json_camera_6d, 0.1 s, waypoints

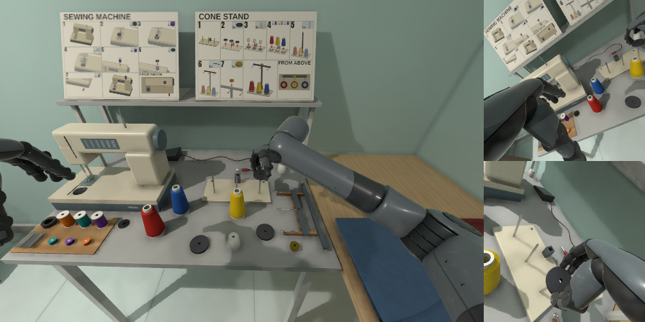R 70 40 675, 0 83 56, -47 -49 73, 45, tips 17 16 123, 26 78 124, 6 77 124, -14 43 57. L -315 59 286, 4 79 61, 13 60 -79, 96, tips 17 13 122, 29 -106 123, 6 -107 125, -18 -107 121. Base. Head -3 34. Camera 528, 0 -83 -56
{"right": {"position": [0.070, 0.040, 0.675], "rotation": [-0.882, 0.266, -0.390, -0.472, -0.488, 0.734], "gripper": 0.045, "thumb": [0.017, 0.016, 0.123], "index": [0.026, 0.078, 0.124], "middle": [0.006, 0.077, 0.124], "ring": [-0.014, 0.043, 0.057]}, "left": {"position": [-0.315, 0.059, 0.286], "rotation": [0.991, -0.109, 0.077, 0.127, 0.597, -0.792], "gripper": 0.096, "thumb": [0.017, 0.013, 0.122], "index": [0.029, -0.106, 0.123], "middle": [0.006, -0.107, 0.125], "ring": [-0.018, -0.107, 0.121]}, "base": [0.000, 0.000, 0.000], "head": [-0.054, 0.593]}

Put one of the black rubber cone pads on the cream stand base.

{"right": {"position": [0.070, 0.066, 0.692], "rotation": [-0.881, 0.265, -0.391, -0.472, -0.491, 0.732], "gripper": 0.031, "thumb": [0.018, 0.031, 0.122], "index": [0.026, 0.071, 0.123], "middle": [0.006, 0.071, 0.123], "ring": [-0.013, 0.042, 0.057]}, "left": {"position": [-0.315, 0.059, 0.287], "rotation": [0.990, -0.112, 0.081, 0.132, 0.597, -0.791], "gripper": 0.096, "thumb": [0.017, 0.013, 0.122], "index": [0.029, -0.106, 0.123], "middle": [0.006, -0.107, 0.125], "ring": [-0.018, -0.107, 0.121]}, "base": [0.000, 0.000, 0.000], "head": [-0.058, 0.595]}
